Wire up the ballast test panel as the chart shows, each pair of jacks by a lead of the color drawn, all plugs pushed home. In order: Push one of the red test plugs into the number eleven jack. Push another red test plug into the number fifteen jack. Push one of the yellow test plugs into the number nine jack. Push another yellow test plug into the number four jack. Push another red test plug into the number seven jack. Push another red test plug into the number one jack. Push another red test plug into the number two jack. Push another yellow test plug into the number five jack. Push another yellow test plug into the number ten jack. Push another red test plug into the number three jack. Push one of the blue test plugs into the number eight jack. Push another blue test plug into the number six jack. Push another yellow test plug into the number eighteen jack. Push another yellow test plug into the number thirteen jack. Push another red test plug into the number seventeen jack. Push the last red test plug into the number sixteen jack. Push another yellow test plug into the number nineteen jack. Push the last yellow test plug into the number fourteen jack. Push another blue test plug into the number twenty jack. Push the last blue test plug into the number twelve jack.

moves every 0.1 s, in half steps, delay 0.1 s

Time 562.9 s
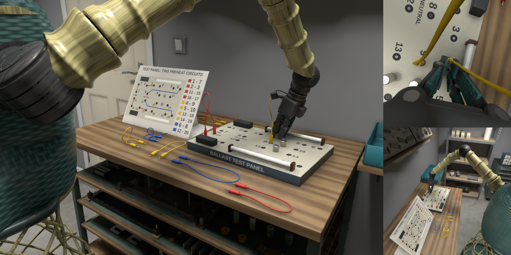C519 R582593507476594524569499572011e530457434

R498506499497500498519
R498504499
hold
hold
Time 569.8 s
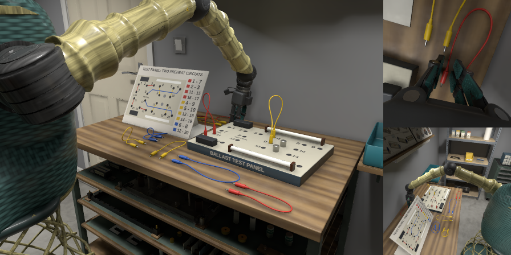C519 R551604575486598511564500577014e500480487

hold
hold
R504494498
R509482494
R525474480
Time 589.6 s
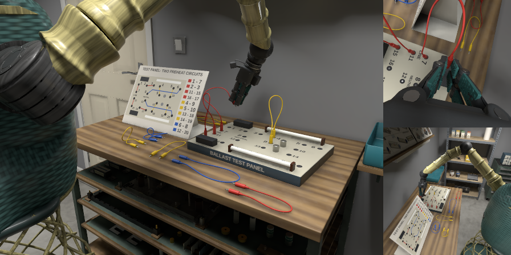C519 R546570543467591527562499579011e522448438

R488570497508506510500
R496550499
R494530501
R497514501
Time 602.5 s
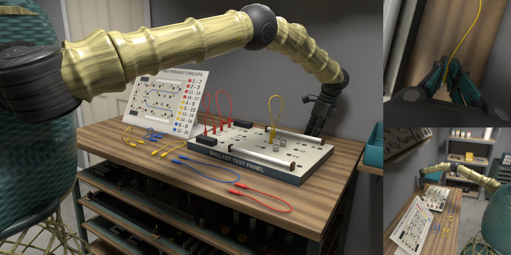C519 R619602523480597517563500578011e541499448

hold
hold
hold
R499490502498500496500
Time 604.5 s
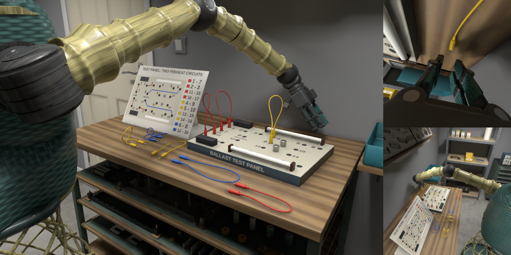C519 R624591520548579462562500579026e505487486

hold
R499482502500490500500e497474493
R493464507500476500500e487446491
R471458526500456500500e463422495
R446468546500440500500e449414498
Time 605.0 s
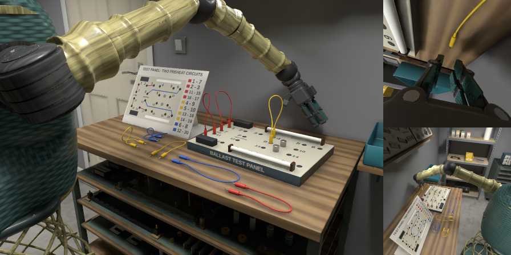C519 R623587520551579466555500583026e504482485

R434478557500432500500
R431488562500430500500
R430492562499428502500
R428492563499428502500
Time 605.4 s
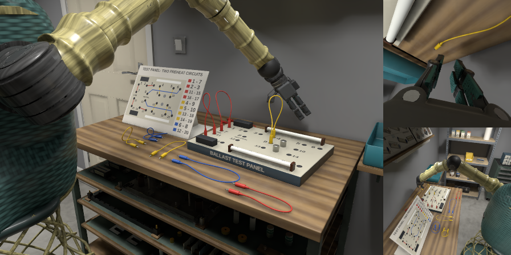C519 R608582534562578498502500600026e493465484

R428490563502428501500
R428490563502428501500
R429492561501428503500
R430494559501428503500
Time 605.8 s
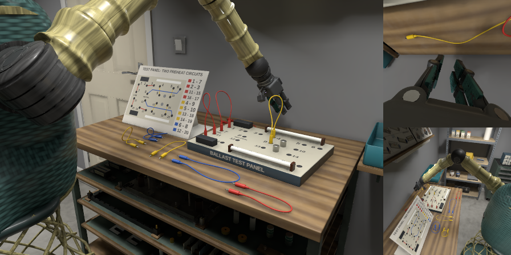C519 R592580547554579530450501587026e492453476

R435492558501432503500
R439492553501438503500e617514388
R443492551502440501500e622536387
R441492550502440501500e627564387
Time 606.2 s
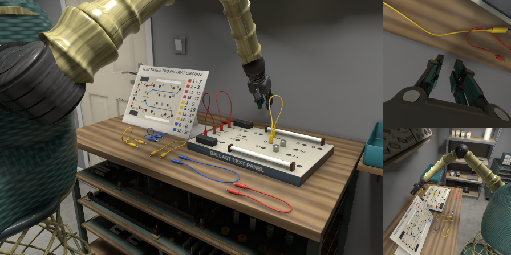C519 R577578560533579551415501553026e511450457

R451492542502446501500e613576402
R474494521501468503500e571556439
hold
hold
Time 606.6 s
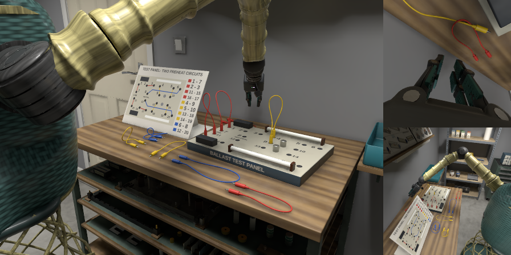C519 R569577567516579559403501525026e530461440

R499502502502500501500
hold
R501502498
hold
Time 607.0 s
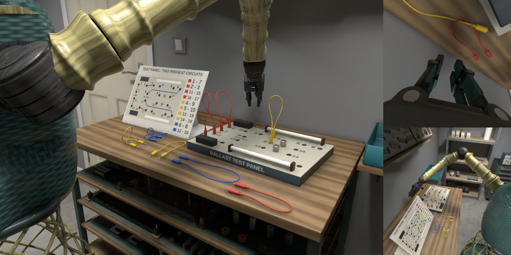C519 R569577567516579560403500525026e532462439

hold
R488498511500490500500
R476498525499478502500
R462498540499464502500
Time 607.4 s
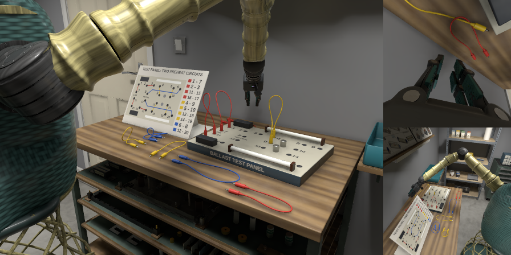C519 R567577569512579560402500520026e533464437

R450494554500450500500
R442490560502442501500
R440490561502440501500
R442494560502440501500
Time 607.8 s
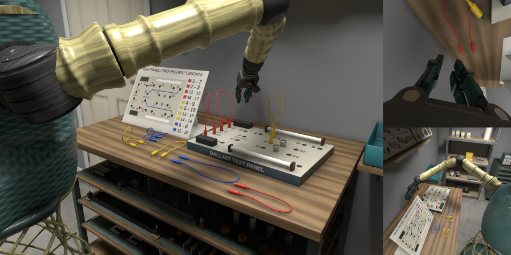C519 R556575580489579560402500483026e544484434

R441502557502442501500
R456522541502450501500
R475538524502458501500
R489536510502472501500
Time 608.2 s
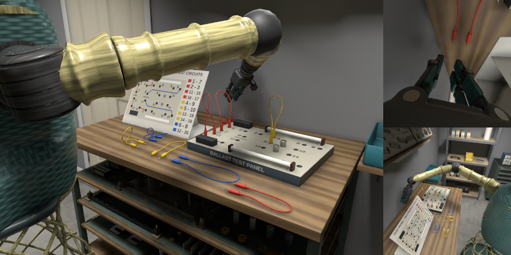C519 R546578590466579551416500445026e544503444

R495526504502484501500
R498510499
R498502499500498500500
hold
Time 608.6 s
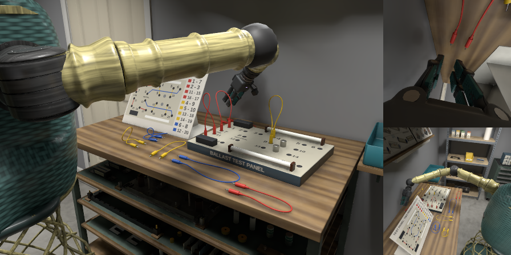C519 R545583591460579547423500436026e542511449

hold
hold
hold
R501516498e502516497
R502534497501500498500
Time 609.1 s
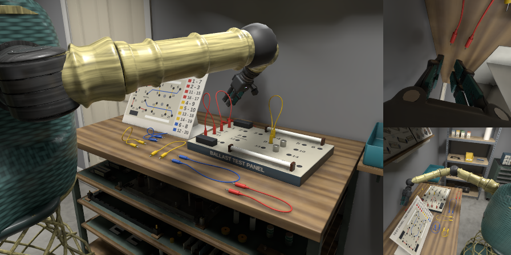C519 R545583591460579547423500436026e542511449

R505548496
R505552496
R501554496
R502548497
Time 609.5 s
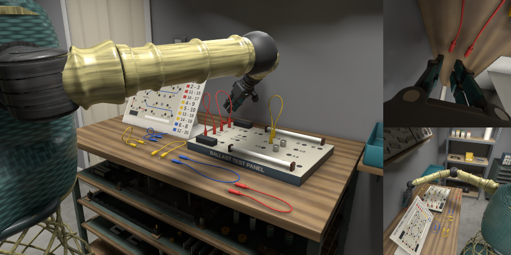C519 R546592590461579547423500436026e543517449

R501538498
R500530500
R500518500
R498512499
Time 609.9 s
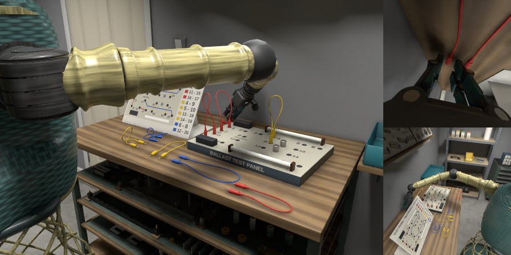C519 R546601590461579548423500436026e543521450

hold
R498504499
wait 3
R497500501
R497498501500500500474
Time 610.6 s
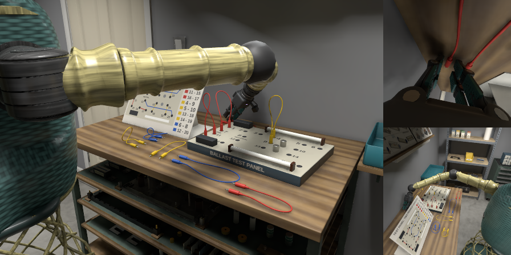C519 R546602589461579548423500436026e542522450

hold
hold
R500498500
R500496500
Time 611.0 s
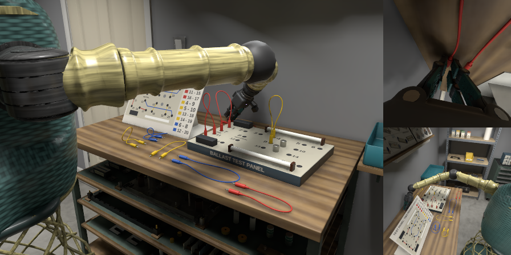C519 R546602589461579548423500436011e543522450

R500482500
R501464498498504499500e504476491
R504440493499520494500e512442474
R510424488499538490500e514404457
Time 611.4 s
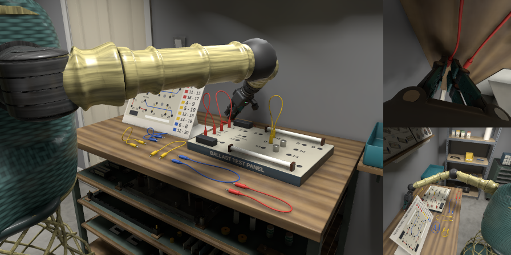C519 R546598589462579548422500437011e543519449

R513426484499548490500e503380463
R514436485498554492500e482364483
R516444487496560495500
R520438484494566501500
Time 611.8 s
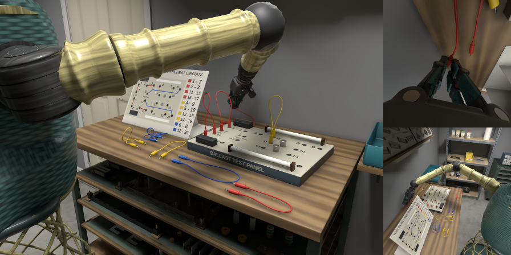C519 R549583587485581557406506467011e543495442

R523434479494568506500
R528434475492570512500
R535436473491570518500
R540440469491570525500e441426516
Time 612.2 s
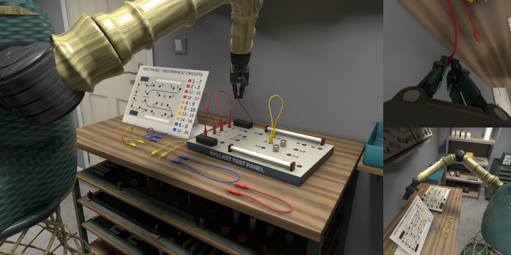C519 R554570582510583555401501516011e528464447

R544448462492568531500e466454501
R548460453491566535500e488476492
R552474446493564541500e509496482
R557488442492564545500e526514474
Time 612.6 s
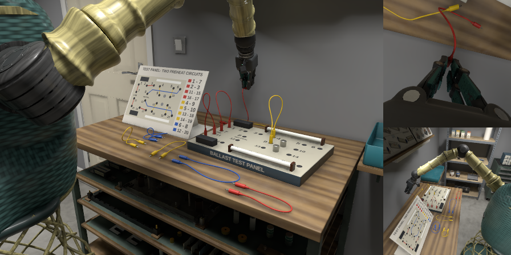C519 R564559573516589543424484563011e520452447

R558500440494562549500e539528470
R558508437495560552500
R554510435496558553500
R554510433498558554500
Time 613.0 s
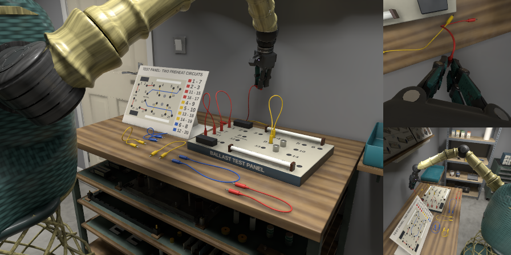C519 R577558560502594534470468590011e527456441

R548510431500558555500
R534512427501558553500
R510510427503560550500e538512420
R471506431504562548500
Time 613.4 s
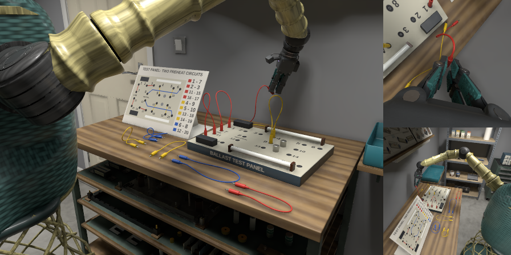C519 R587560545480590538525467591011e536463430

R443500441504562545500
R428498453504562541500
R422496463506564538500
R418494468507566533500
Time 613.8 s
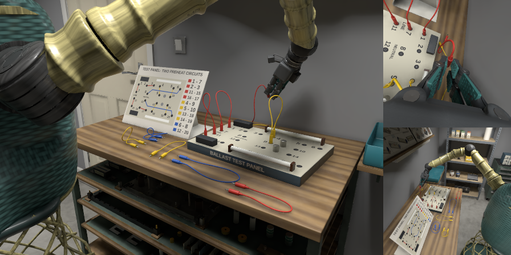C519 R577561532473580553573482566011e539457410

R418504472507566526500
R419526478507566519500
R434558483504556512500
R462588489503536507500
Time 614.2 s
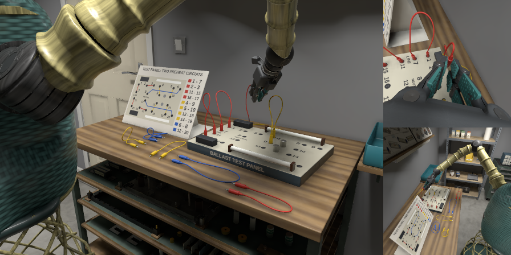C519 R560563526488573568598497520011e534447397

R483598496501518503500
R494586498
R496562499
R494538501
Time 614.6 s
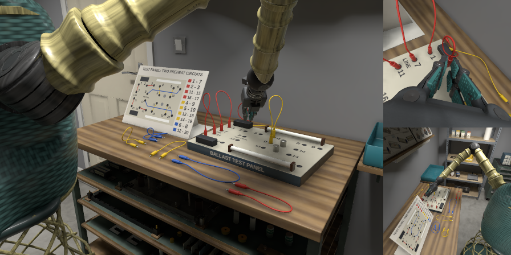C519 R554582524498572569600500502011e541457398

R496522499
R498512499
hold
hold
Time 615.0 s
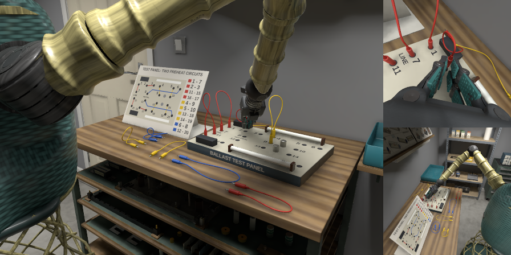C519 R554588524498572569600500503011e544463398

hold
hold
hold
R499502502
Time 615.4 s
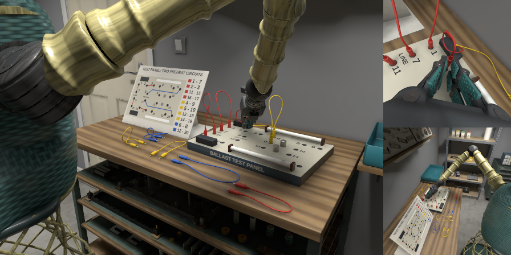C519 R554588524498572569600500503011e544463398

R498506503499500502500
R498508503497500501500
R499510502
R499510502
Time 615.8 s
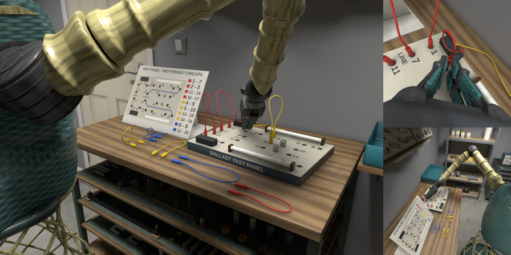C519 R554589525498573569600500503011e544463400

R500510500
R500508500
R500506500
R499506502
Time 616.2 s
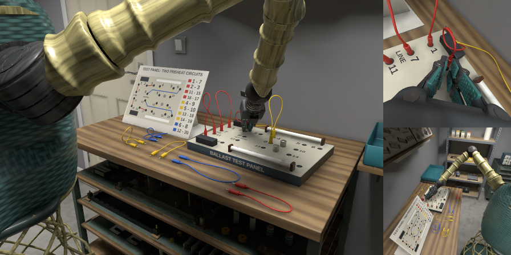C519 R554592525498573569600500503011e544465400

R499504502
hold
R498502499494500501500
R498500496481500500500
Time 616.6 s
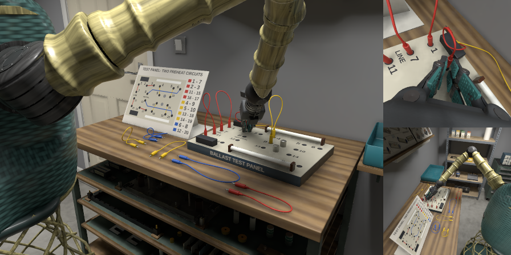C519 R554592525498573568600500503011e545465400

R498498496469500499500e427410610
R498496496463500497500
R499496494463502497500
R500496493462502499500
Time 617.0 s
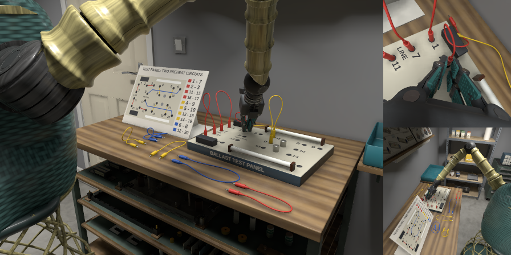C519 R553591524498585552600500503011e532450419

R501496496465500499500e403458618
R500496500478500497500
R500498500
hold
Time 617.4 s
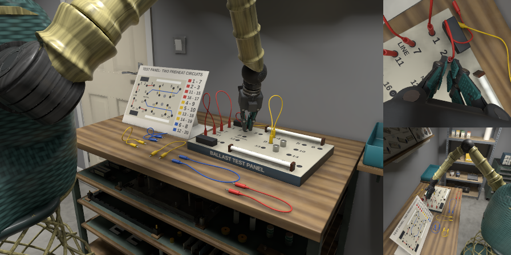C519 R554591523499594534600500502011e514441441

hold
hold
R499500502
R499502502
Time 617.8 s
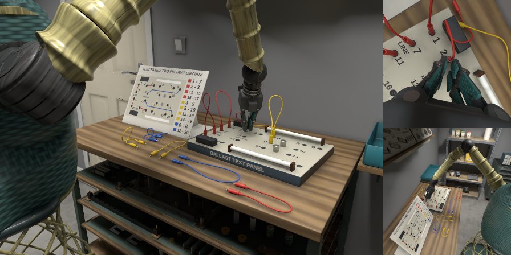C519 R554591523499594534600500502011e514441441

R499504502
R500510500
R500516500
R500520500
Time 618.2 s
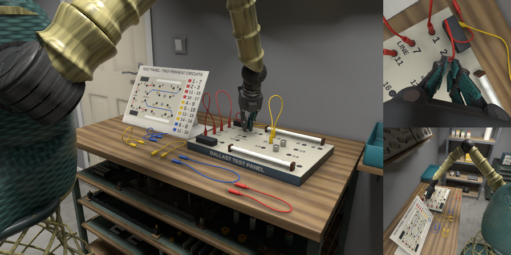C519 R554591523499594535600500502011e514441442

R500524500
R500526500
hold
R498518499
